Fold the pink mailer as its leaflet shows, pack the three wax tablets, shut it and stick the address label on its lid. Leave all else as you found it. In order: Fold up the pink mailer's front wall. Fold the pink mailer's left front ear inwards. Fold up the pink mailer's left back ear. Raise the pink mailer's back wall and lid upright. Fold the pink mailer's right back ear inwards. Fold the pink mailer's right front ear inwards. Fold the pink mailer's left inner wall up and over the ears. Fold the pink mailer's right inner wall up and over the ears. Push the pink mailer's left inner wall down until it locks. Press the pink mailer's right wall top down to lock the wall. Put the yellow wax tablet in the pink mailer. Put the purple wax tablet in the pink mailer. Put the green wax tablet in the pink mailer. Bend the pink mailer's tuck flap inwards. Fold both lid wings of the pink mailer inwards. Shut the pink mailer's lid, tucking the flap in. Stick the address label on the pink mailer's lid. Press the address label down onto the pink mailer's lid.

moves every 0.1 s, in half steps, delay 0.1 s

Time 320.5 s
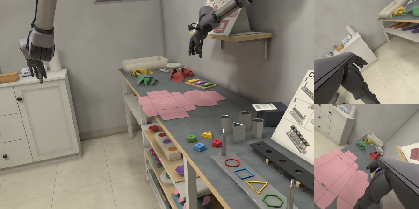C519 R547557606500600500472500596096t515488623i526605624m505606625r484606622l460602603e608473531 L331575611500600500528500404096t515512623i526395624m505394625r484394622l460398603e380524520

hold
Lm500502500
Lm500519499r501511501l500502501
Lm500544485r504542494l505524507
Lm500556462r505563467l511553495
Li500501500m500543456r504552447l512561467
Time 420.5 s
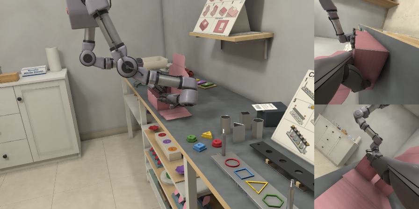C519 R506626585479587546461450577029t556604574i530642597m505653602r480645598l456622585e461555544 L498621649569571509474513596003t511463624i521446625m505445627r488442622l469440610e390556646

L501524501t500501500i500500499m500501500r500500499l500500499
L500526500i500499500m500499500
L499528501t501500500r500499500l500499500
Lt501500499i500499500m500499499r500498500l500499500
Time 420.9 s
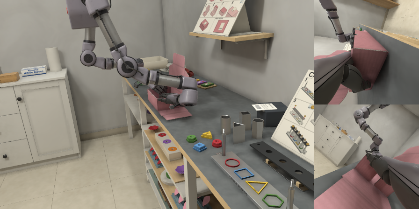C519 R506626585479587546461450577029t556604574i530643597m505653602r480645598l456622585e461555544 L498623649568573508474513596007t510466625i521445625m505444627r488442622l469440609e391556647

Lt501501499i500498500m500498499r500497500l499497500
Lt502504499i501494500m500493499r499494500l499495500
Lt504505500i501493500m500493499r500496500l499495500
L501522501t504502500i500495500m500496499r500498500l500498500
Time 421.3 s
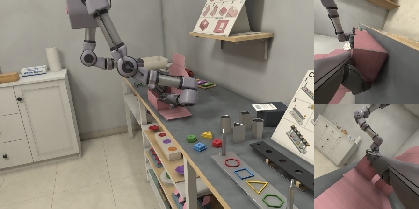C519 R506626585479587546461450577029t556604574i530643597m505653602r480645598l456622585e461555544 L498623649566575508473513595011t511468624i521442625m505441626r488439622l469437609e391556646

Lt503499500i500499500r500501500l500501500
Li500500501m500502499l500501500
R500500500 L501520501t501495500i500504500m500505500r500504500l501504500
L501518501i500505500r500505500l501505500
Li499506499m500504500r500505500
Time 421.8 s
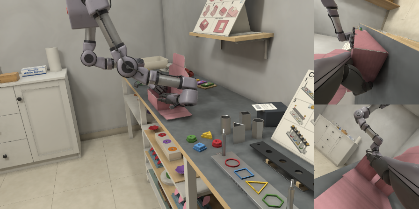C519 R506626585479587546461450577029t556604574i530643597m505653602r480645598l456622585e461555544 L498623649565575508473513595015t515468624i522438626m505438625r488438622l468436609e392556646

Lt500502500i500505500m500505500r500505500l501505500
Li500504500m500505500r500503500l501505500
L500518503i500504500m500505500r500500499l500499500
Li500505500m500499500l500499500
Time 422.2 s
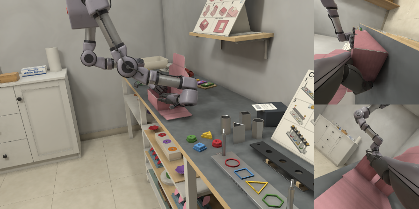C519 R506626584479587546461450577029t556604574i530643597m505653602r480645598l456622585e461555544 L498623649566575508473513595009t515468624i521444625m505444626r488442622l469441610e392556646

Lt501490497i500504498m500502498r500502499l500502499
L500518503t502478493i499510495m500506497r500502499l500502500
Lt504469487i499515492m500509496r500503499l500502499
Lr500503499
